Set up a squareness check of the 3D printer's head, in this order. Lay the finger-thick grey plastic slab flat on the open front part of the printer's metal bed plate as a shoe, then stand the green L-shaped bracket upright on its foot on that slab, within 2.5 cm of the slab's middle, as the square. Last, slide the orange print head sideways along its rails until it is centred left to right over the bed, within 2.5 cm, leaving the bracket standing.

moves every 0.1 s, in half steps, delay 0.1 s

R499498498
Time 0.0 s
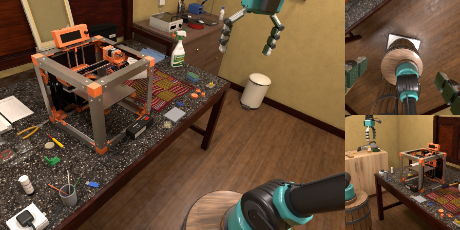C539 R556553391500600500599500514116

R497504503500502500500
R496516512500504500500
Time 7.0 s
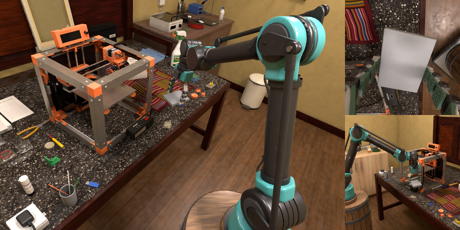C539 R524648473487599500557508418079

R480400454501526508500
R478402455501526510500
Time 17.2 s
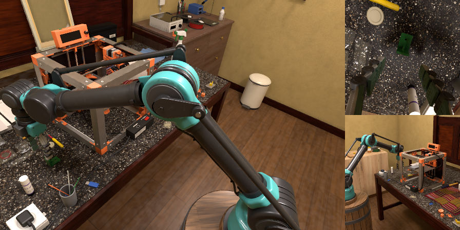C539 R398668389500600500587500451065

R505518507500506500491
R508534510500510500500
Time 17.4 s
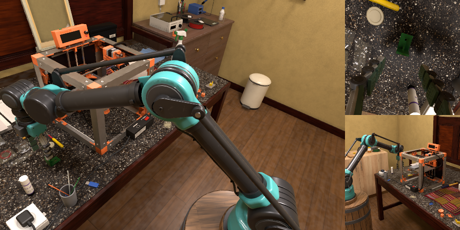C539 R398669389500600500587500450065

R508544510500510500489
R505544509500508500500
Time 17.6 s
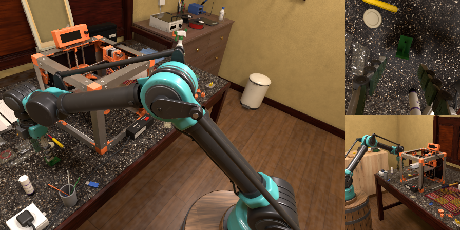C539 R398673390500600500585500447057

R504538505
R503528503500502500500
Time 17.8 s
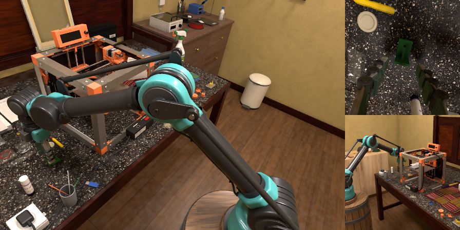C539 R399678391500600500583500445053

R503516501
R502504499
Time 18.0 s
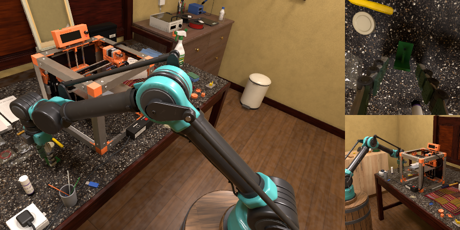C539 R399681391500600500583500444053

hold
R501496497500500500466
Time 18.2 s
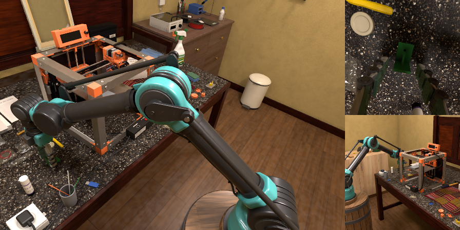C539 R399683392500600500583500444053

hold
R502496499
hold
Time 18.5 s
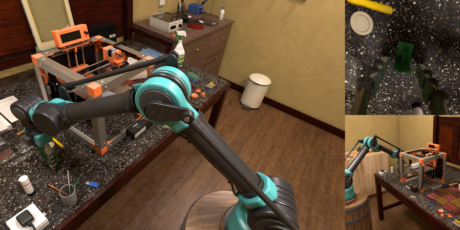C539 R399683391500600500583500444053

hold
hold
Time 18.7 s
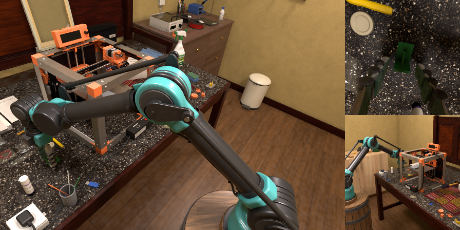C539 R399682391500600500583500444046

hold
hold
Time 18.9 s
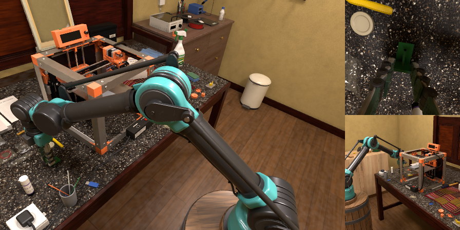C539 R399682391500600500583500444029

hold
hold
R502488499
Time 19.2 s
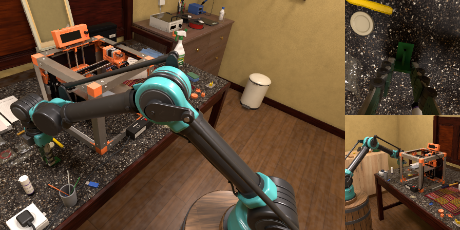C539 R399682391500600500583500444029

R502476499
R504454501500496500500
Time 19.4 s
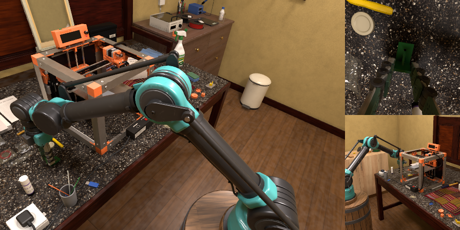C539 R399681391500600500583500444029

R505434502500492500500
R508414506501486502500
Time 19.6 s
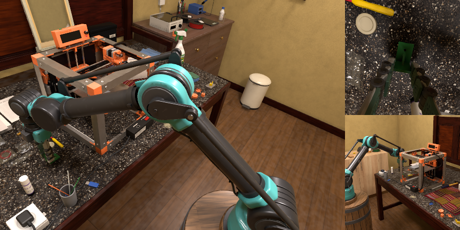C539 R399678392500600500583499445029

R511400507501482502500
R514392510500480500500
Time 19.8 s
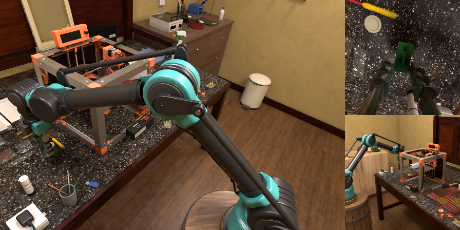C539 R400667392500600500587500450029

R514392510500478500500
R515392512500478500500
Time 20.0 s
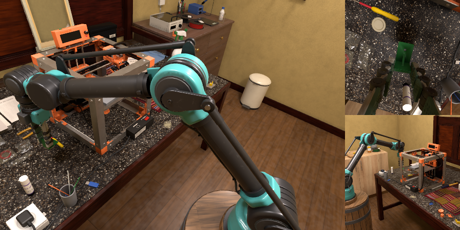C539 R401658393500600500589500455029

R515392512503478501500
R515392514503476501500
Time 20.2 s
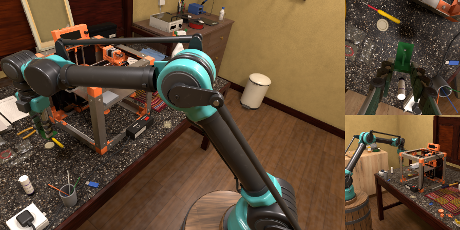C539 R403644395500600500593499464029

R518394515500476500500
R521394518500478500500
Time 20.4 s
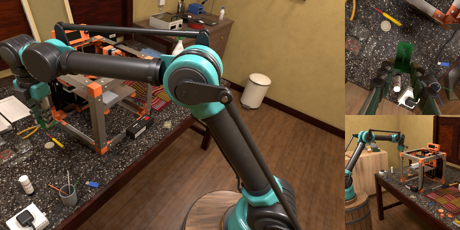C539 R404633397500600500596500473029

R521394518500478500500
R522394520500476500500
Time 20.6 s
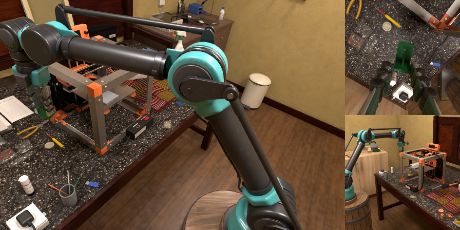C539 R406622399500600500598500481029

R523396524500476500500
R529398528501478502500
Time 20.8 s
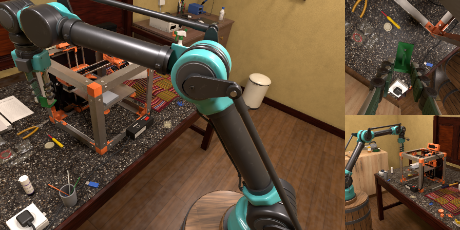C539 R408611401501600500599499490029

R534404535501478502500
R539414545500476500500
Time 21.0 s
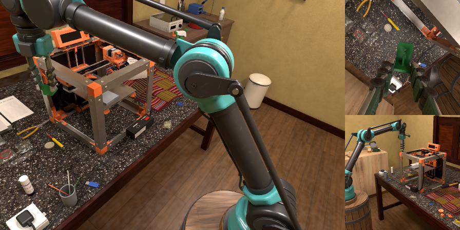C539 R411600404500600500600500497029

R545428556500476500500
R554450568500478500500
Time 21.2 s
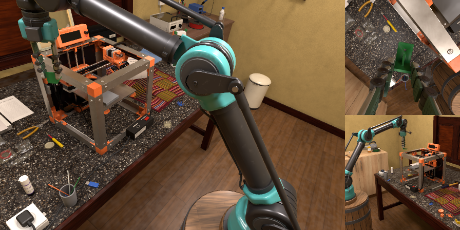C539 R416592409500600500600500506029

R561470576502478499500
R563490582502478499500
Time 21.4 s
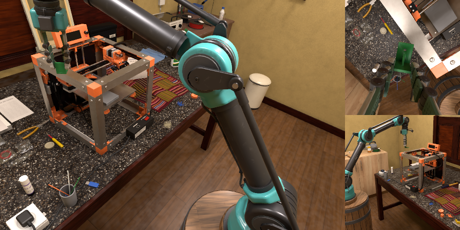C539 R421588417500600499599500514029

R564504584502478499500
R564518584500478500500
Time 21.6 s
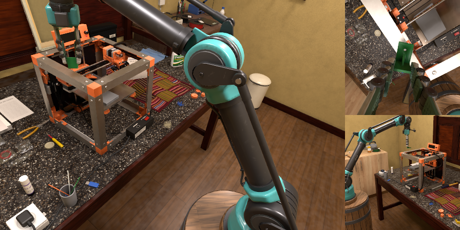C539 R428587426500600500597500523029

R562528578500478500500
R557534571502478499500
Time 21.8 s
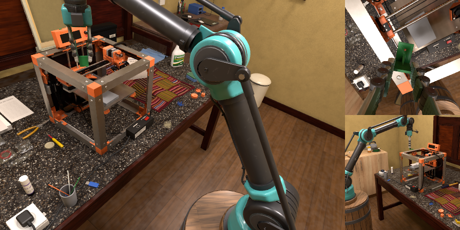C539 R434590435500600499595500531029

R552534562502480499500
R539526545502486499500
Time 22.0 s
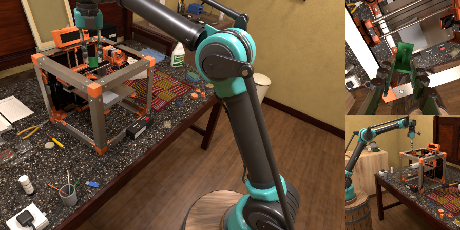C539 R439593441500600500593500536029

R525516529500492500500
R511506513502496499500
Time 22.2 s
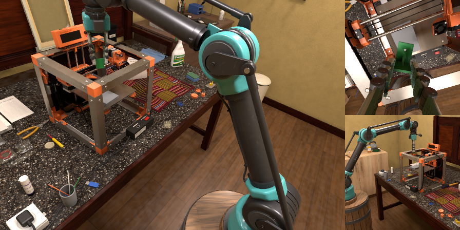C539 R444597447500600500591500542029

R505500502
hold
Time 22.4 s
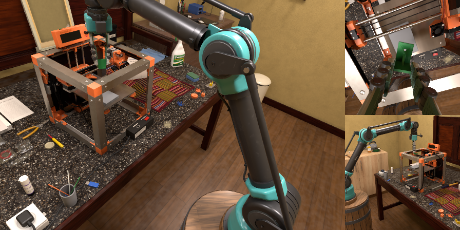C539 R444598448500600500590500543029

hold
hold
hold
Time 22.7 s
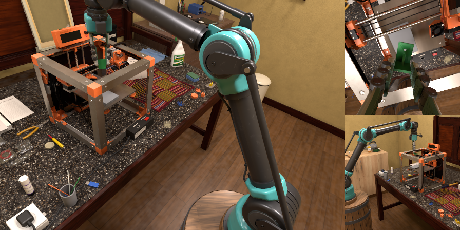C539 R445598448500600500590500543029

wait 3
R501510497
R501528497
R501552497
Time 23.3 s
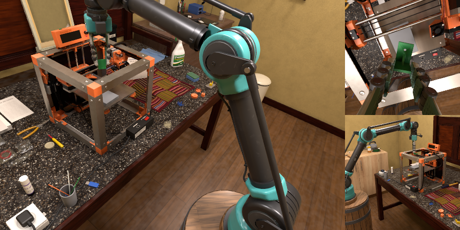C539 R444599448500600501590500543029

R502572499
R502584499
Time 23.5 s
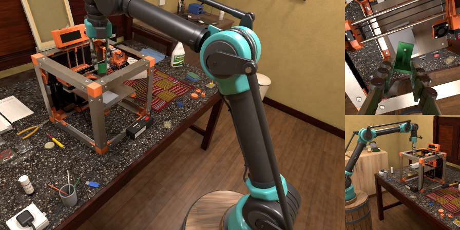C539 R444605448500600501590500543029

R500584500
R500578500
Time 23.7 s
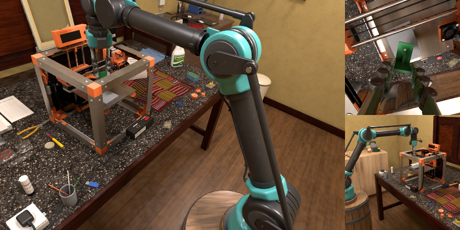C539 R444614448500600501590500543029

R500568500
R500550500
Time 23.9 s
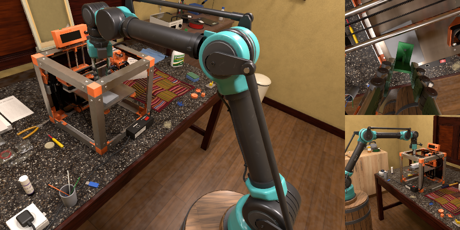C539 R444623448500600501590500543029

R502534499
R502518499
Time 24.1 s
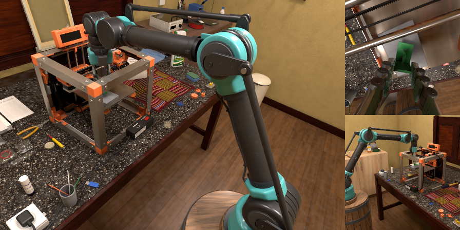C539 R444629448500600501590500543029

R502508499500500500517
hold
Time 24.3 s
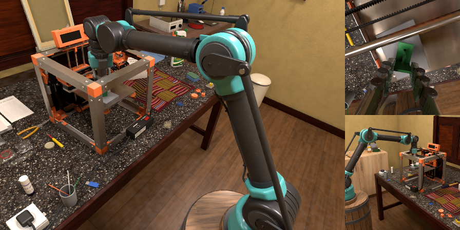C539 R444632448500600501590500543029

hold
hold
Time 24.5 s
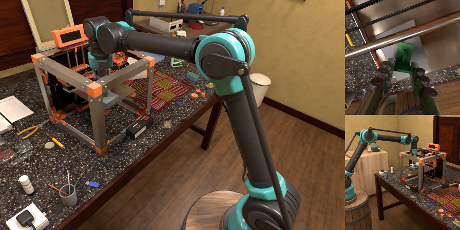C539 R444633448500600500590500543029

hold
hold
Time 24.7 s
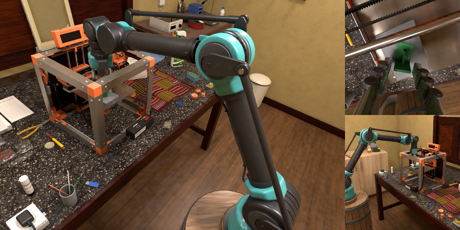C539 R444633448500600500590500543045

hold
hold
R504488499
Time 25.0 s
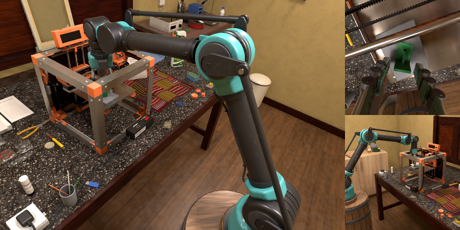C539 R444633448500600500590500543046

R504476499
R503456497
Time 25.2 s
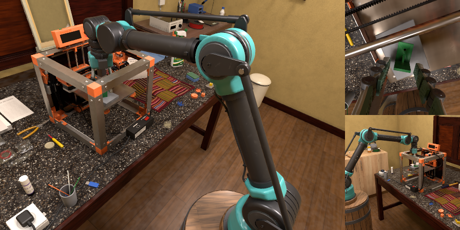C539 R444631448500600500590500543046

R503436497501498502503
R504414499501492504500
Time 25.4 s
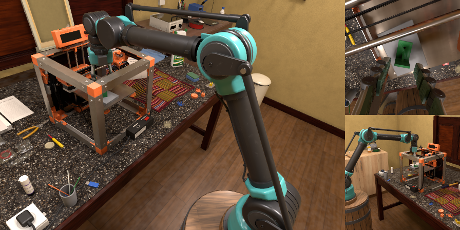C539 R444626448500600500590500543046

R505400502504486505506
R505400515507478508500
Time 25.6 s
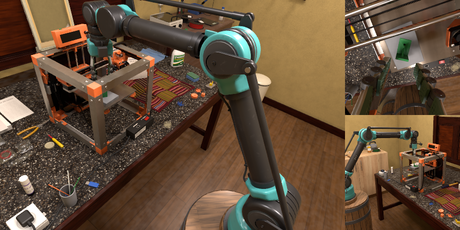C539 R444617448499600501588501547046

R507406532508472512508
R511416555511470513500
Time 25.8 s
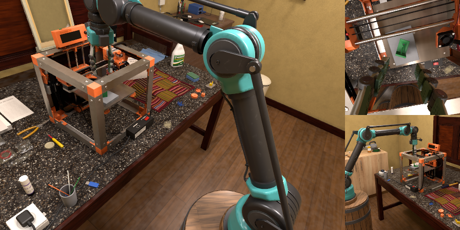C539 R444607450496600503584502554054

R513428574513470512500
R514446588513468512500
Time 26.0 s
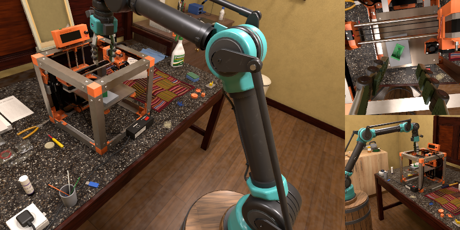C539 R445598457491599506577503563054

R517462596515468512500
R518476598515472512500
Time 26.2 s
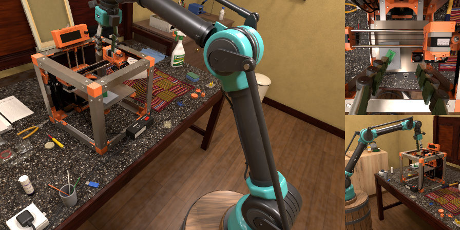C539 R447593466486599509569503572054

R517486590514474510503
R514494569511480507503
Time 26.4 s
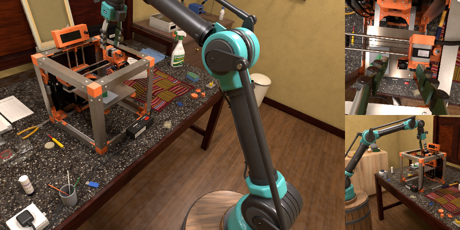C539 R448591476481597512562502579054

R511496543508488506503
R507496519506494504503
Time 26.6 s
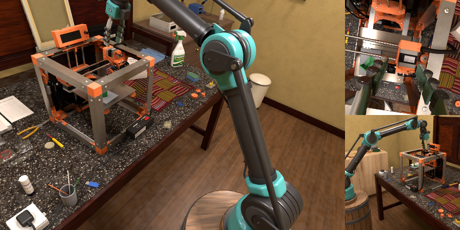C539 R449591483478597513556501583056

hold
R502496499502500499500
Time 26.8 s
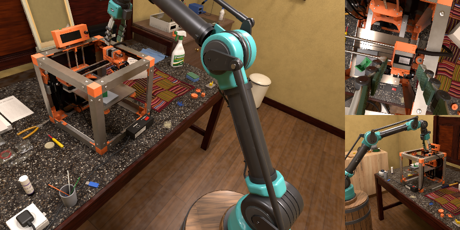C539 R450591485477596514555501584057

hold
hold
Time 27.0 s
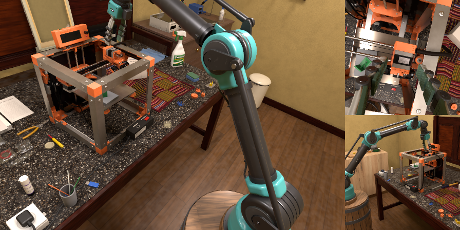C539 R450591485477596515555500584057

hold
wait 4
R500504500
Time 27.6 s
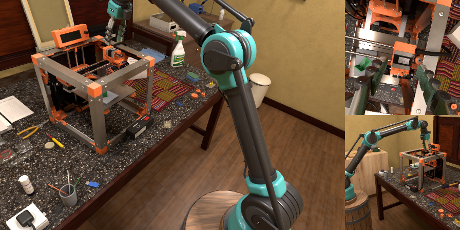C539 R450591485477596515555500584057

R498512501
R497526503
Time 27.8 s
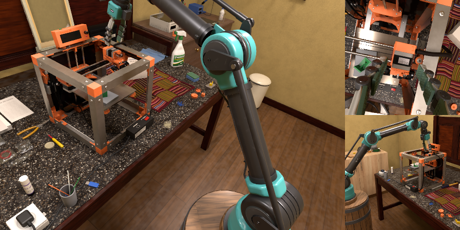C539 R450592485477596515555500584057

R495536504
R497538503
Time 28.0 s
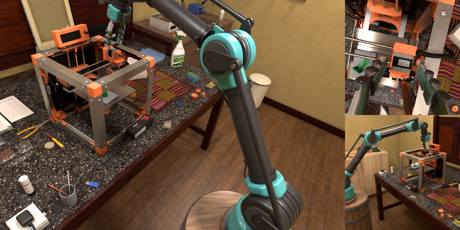C539 R449596486477596515555500584057

R498534501
R500524500
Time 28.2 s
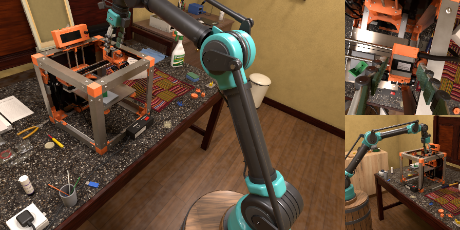C539 R448600486477596515555500584057

R502512499
R504504499
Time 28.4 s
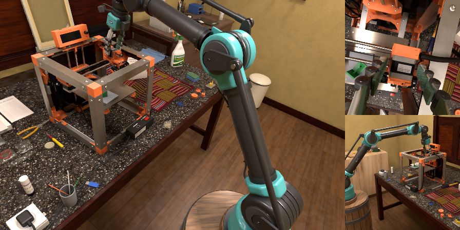C539 R448603486477596515555500584057

hold
hold
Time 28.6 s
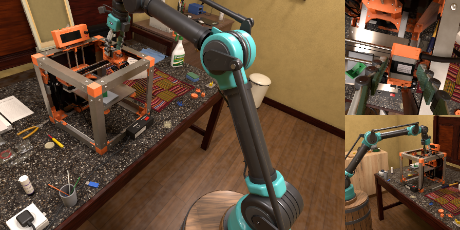C539 R448604486477596515555500584057

R501494497500500500473
hold
hold
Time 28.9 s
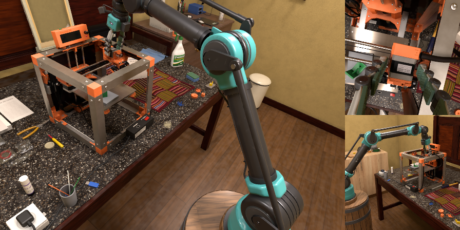C539 R448604486477596515555500584057

hold
hold
